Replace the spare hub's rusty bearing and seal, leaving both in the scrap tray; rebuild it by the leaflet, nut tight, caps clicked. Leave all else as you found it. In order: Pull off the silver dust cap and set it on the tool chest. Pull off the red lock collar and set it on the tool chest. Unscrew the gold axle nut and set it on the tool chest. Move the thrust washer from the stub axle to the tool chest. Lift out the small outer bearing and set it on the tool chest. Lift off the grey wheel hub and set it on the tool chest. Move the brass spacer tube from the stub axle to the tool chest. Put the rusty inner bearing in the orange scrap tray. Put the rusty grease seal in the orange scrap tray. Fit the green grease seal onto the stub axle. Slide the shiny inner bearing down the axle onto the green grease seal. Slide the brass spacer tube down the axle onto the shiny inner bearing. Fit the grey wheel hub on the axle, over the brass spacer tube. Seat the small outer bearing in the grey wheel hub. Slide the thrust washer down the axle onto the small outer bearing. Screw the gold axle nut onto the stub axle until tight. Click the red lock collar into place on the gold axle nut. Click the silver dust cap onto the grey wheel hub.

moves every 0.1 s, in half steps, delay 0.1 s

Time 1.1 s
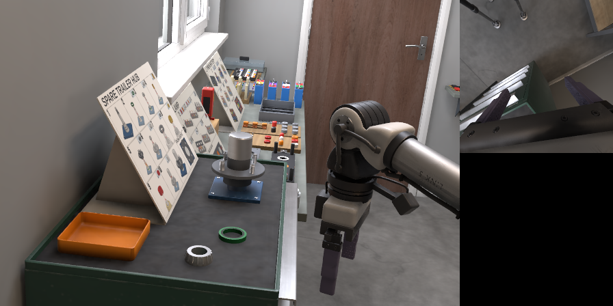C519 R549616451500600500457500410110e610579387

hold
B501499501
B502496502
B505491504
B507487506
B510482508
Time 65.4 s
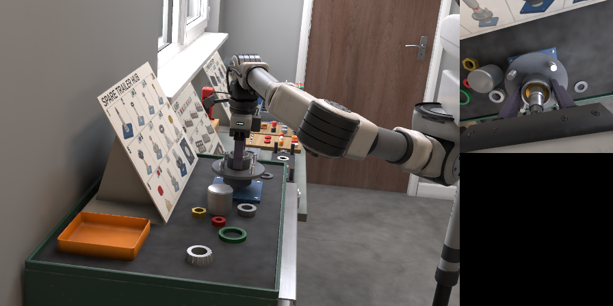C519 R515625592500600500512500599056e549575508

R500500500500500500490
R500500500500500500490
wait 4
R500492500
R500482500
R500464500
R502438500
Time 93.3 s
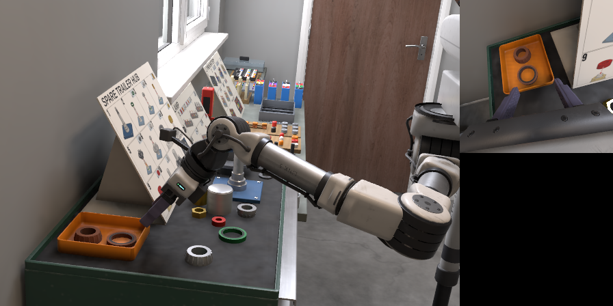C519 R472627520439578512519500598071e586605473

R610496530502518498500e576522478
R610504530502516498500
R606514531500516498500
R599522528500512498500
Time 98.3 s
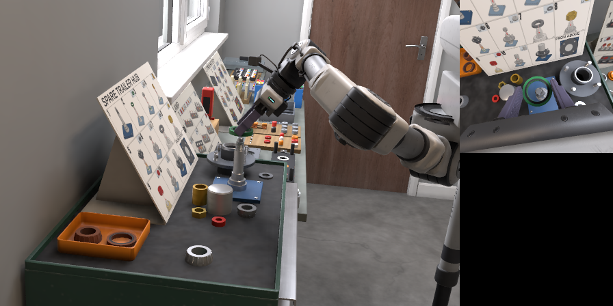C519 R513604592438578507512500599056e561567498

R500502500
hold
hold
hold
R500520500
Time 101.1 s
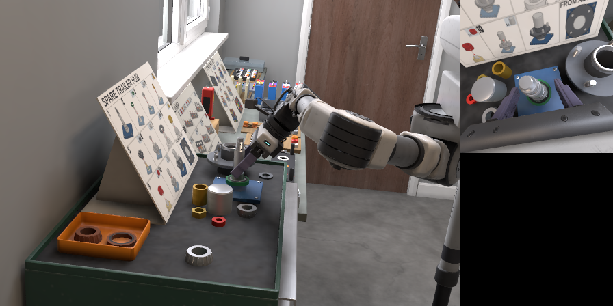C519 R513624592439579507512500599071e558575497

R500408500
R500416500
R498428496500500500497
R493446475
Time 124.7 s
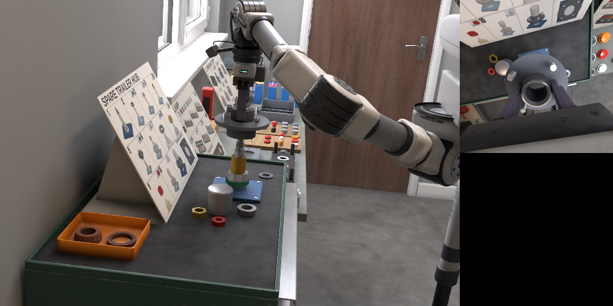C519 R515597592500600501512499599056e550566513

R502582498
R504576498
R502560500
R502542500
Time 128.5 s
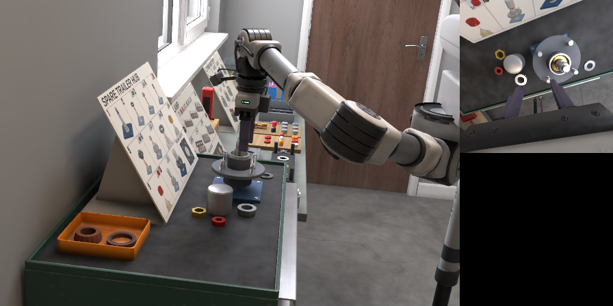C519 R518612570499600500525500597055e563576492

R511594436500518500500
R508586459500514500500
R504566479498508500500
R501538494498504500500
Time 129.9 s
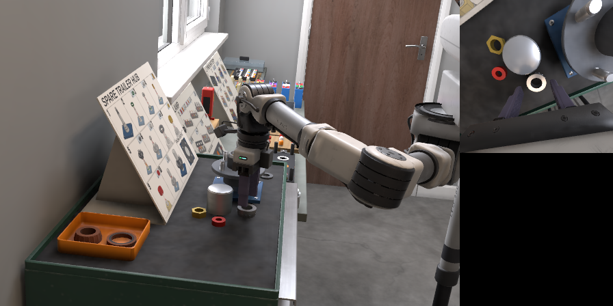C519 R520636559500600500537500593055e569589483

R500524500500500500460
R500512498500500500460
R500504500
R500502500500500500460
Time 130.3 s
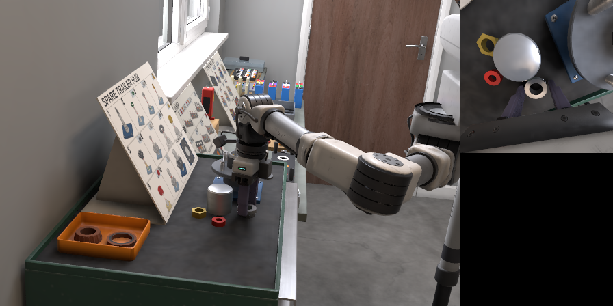C519 R520641559500600500537500593042e569591483

R500502500500500500490
R500502500500500500490
R500502500500500500490
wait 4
R500480502500498500500
R499452506500496500500
R496420519500492500500
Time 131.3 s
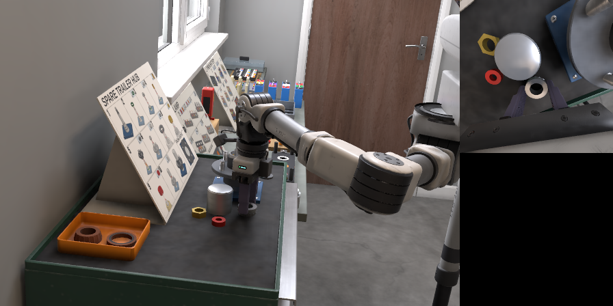C519 R520637559500600500536500593042e569589484

R495402533500488500500
R493398549500484500500
R490402561500482500500
R488412574500482500500
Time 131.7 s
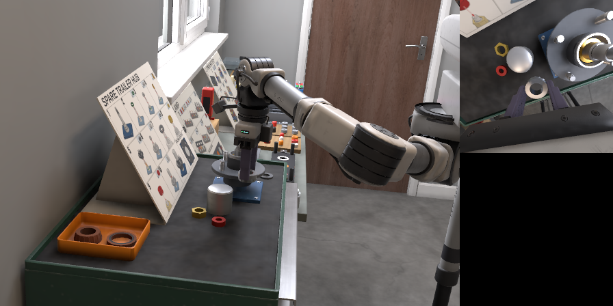C519 R518617568500600500526500596042e563576491

R487420582500482500500e455446569
R487432586500482500500e456454573
R487446586500484500500
R490472572500490500500
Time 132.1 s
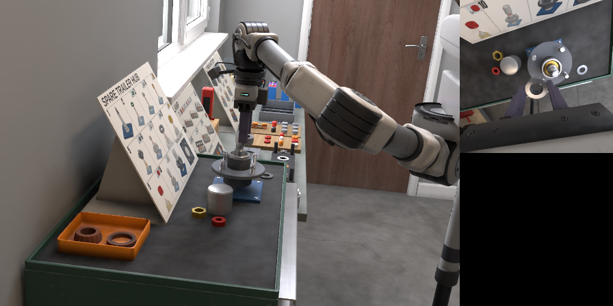C519 R516603585500600500514500599042e555566506

R491496551502494500500
R495508525
R497506506
R500504500
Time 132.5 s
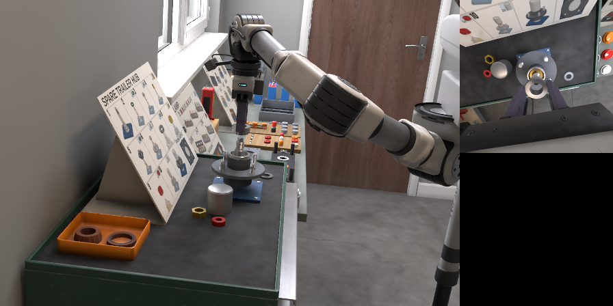C519 R515603592500600501512499599042e552565511

hold
hold
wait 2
R502520498
R502540498
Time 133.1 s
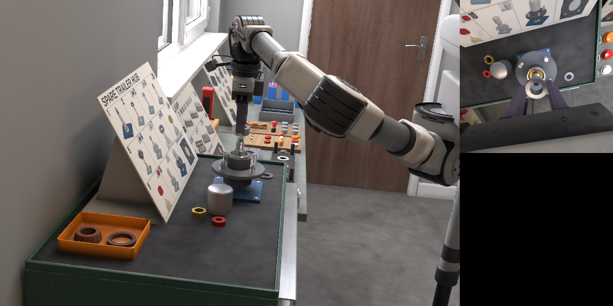C519 R515603592500600501512499599042e551565511

R502550498
R500546500
R500542500
R500538500500500500513
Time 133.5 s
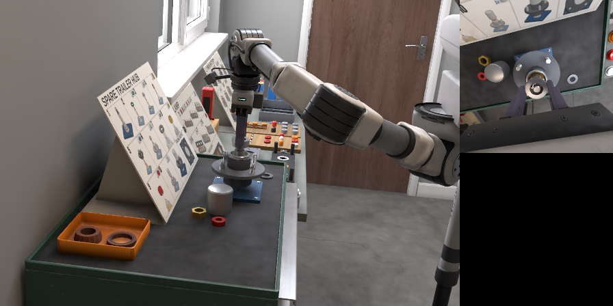C519 R515613591500600501512499599042e551570509

R500526500
R500512500
hold
R500502500
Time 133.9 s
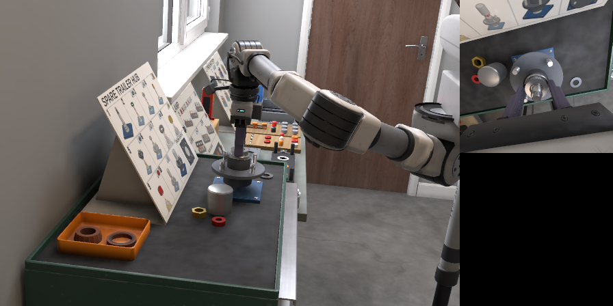C519 R515617591500600501512499599055e550571509

hold
R500500500
hold
hold
hold
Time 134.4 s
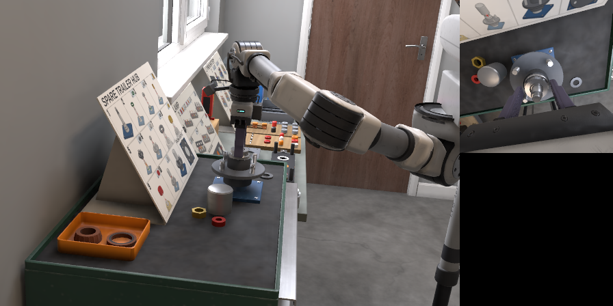C519 R515618592500600501512499599055e550571509

R500484500
R500466500
R500450500
R502446502500500500495
R509456513
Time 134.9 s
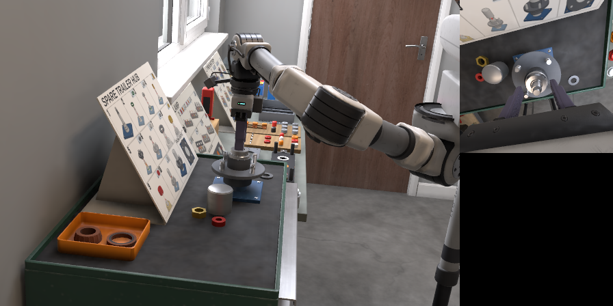C519 R515610591500600501512499599055e551567510

R521474530
R538500552
R550522569
R552542575
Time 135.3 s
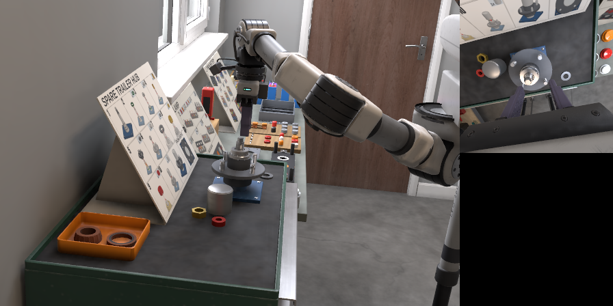C519 R520607599500600500512500599050e549564515

R550554571e471510545
R547564565500500500500e467524546
R543572560e458552543
R535580549e462558538
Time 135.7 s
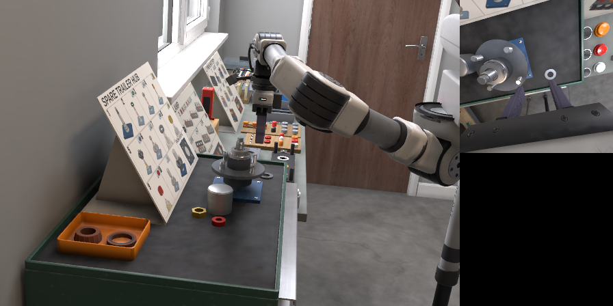C519 R530618613500600500512500599050e543569524

R526582537e471548529
R516570522e484532518
R509552511
R502530504
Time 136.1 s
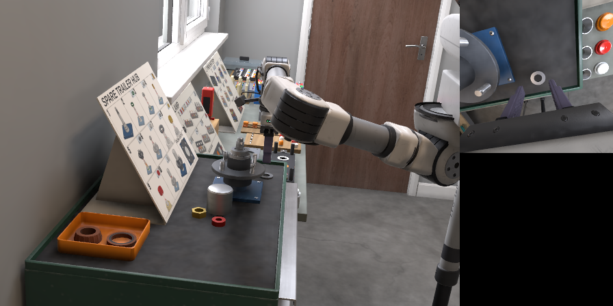C519 R535632619500600500512500599050e539576528

R500514500
hold
hold
hold
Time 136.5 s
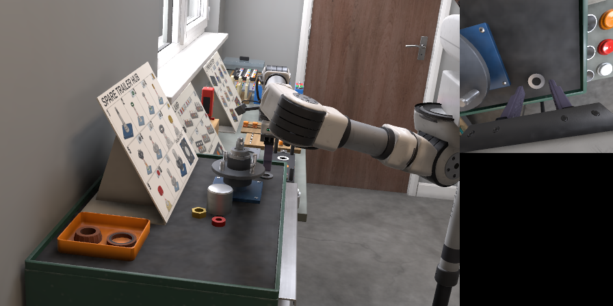C519 R535636619500600500512500599050e538578529

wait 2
R498512500
R498524502
R500532502
R500530500
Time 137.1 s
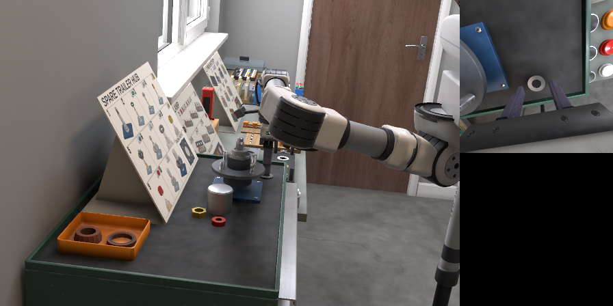C519 R535640620500600500512500599050e537579529

R500520498
R500510500
hold
R500502500500500500460
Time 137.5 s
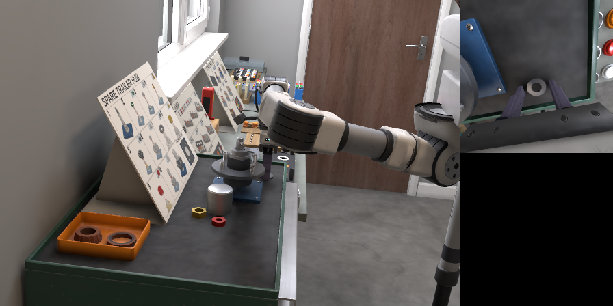C519 R535643620500600500512500599050e537581529

R500500500500500500460
R500502500500500500460
hold
R500500500500500500463
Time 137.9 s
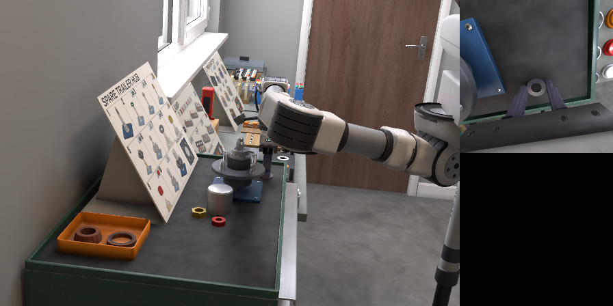C519 R535643620500600500512500599036e537581529

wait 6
R498478498
R495450494
R488420483
R481404472
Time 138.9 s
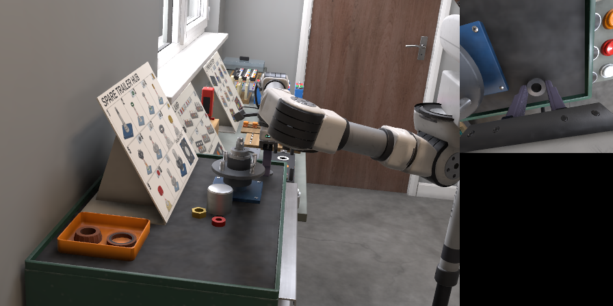C519 R534636619500600501512499599036e539577527

R471398457
R464404448e524472465
R455412436
R450422431
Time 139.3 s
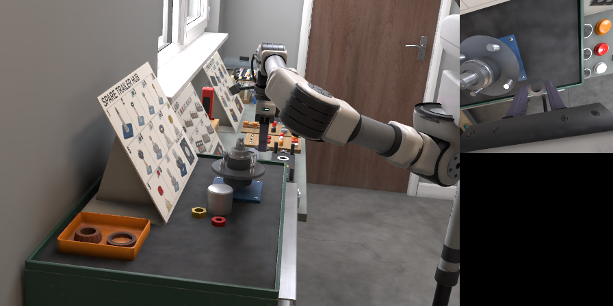C519 R528617610500600501512499599036e544571520

R448434425
R450448427
R457474440
R469498457
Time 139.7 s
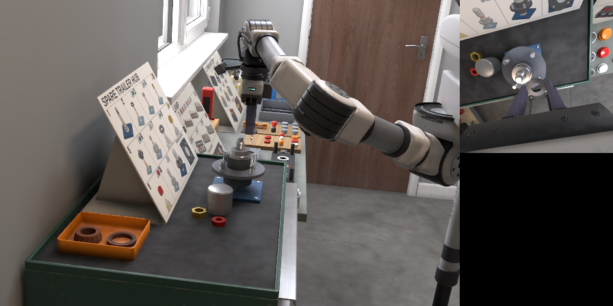C519 R519605597500600501512499599036e548568514

R484510478
R495508490
R500504500
hold
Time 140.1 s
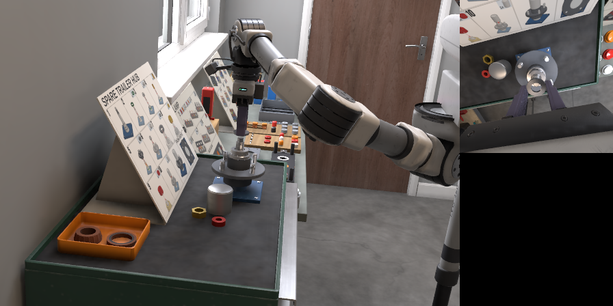C519 R515605591500600500512500599036e550570510

hold
hold
hold
R500512500
R500524500
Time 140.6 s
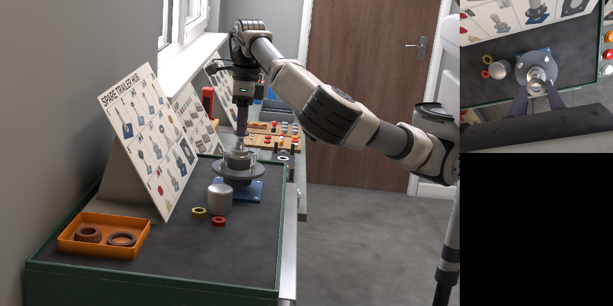C519 R515606592500600500512500599036e550570511

R498530500
R498528500
R500530500
R502530500500500500514
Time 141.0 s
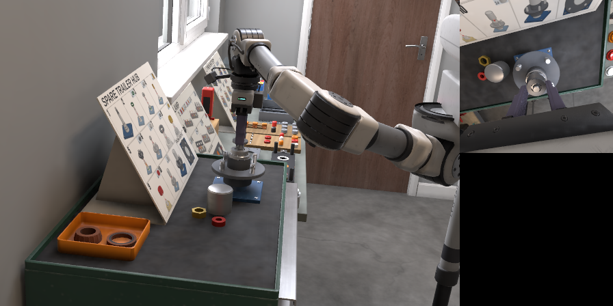C519 R515612592500600500512500599036e549573509

R500522500
R500512500
hold
hold
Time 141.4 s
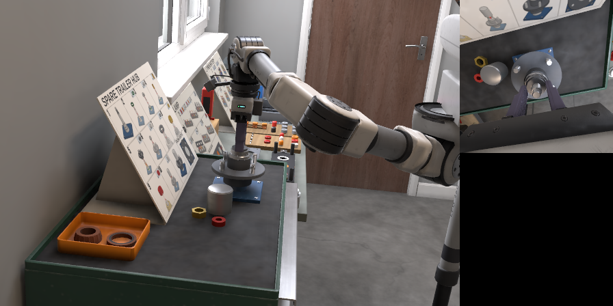C519 R515615592500600500512500599043e549574509

hold
R500500500
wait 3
R500488500
R500474500
R500460500
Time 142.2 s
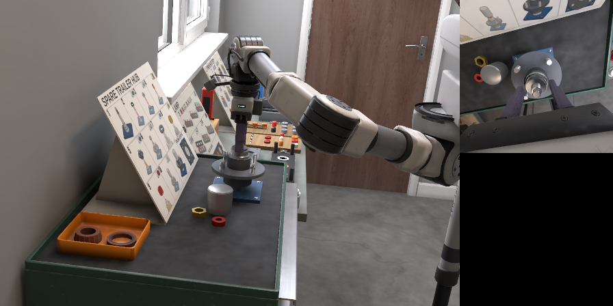C519 R515614591500600500512500599050e549574509

R498456498500500500494
R490462481500494500500e508488497
R478474460500486500500e512496485
R463494436500474500500e521504468
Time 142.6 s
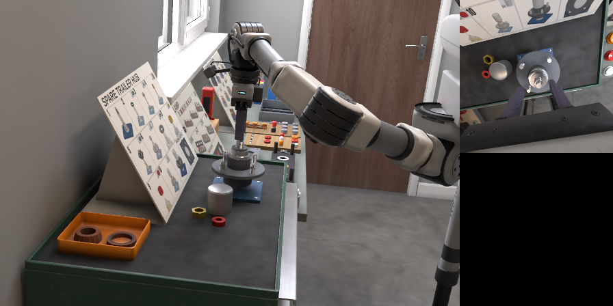C519 R513606588500600500508500600045e551570508

R455512422500466500500e524508461
R455526422500460500500e524514461
R458532430500460500500
R463536436498460500500
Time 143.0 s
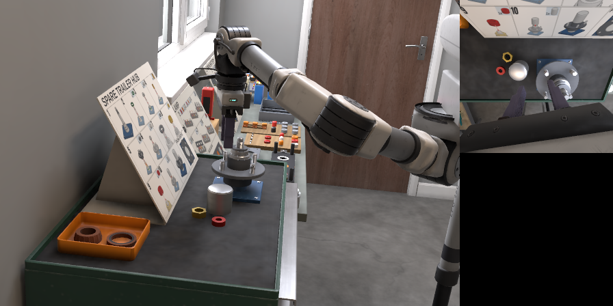C519 R505609575500600501485499599044e554572503

R465538439498462502500
R466544441500462502500
R468550443500462500500
R468564447500462500500
